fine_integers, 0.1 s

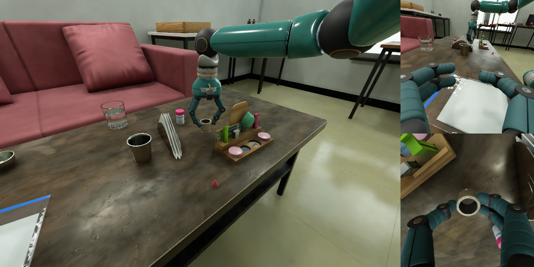R 549 -402 69, 0 0 -100, 52 85 0, 33, tips 0 -25 145, 12 24 146, -12 26 147. L 524 197 117, 11 -99 -6, -99 -11 4, 34, tips 0 26 130, 12 -25 131, -12 -25 130. Base. Head -39 32. Camera 154 -57 341, 66 -54 -52, -63 -78 0
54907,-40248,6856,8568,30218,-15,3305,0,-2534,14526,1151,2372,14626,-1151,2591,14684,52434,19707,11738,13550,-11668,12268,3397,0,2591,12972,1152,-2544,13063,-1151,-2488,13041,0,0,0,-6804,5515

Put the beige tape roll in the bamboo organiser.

53975,-39493,9856,8172,30327,-15,1853,0,-1955,14444,1151,2000,14540,-1152,1996,14571,52429,19715,11748,13550,-11668,12270,3438,0,2582,12975,1152,-2593,13069,-1152,-2499,13032,-5,-5,0,-6802,5515
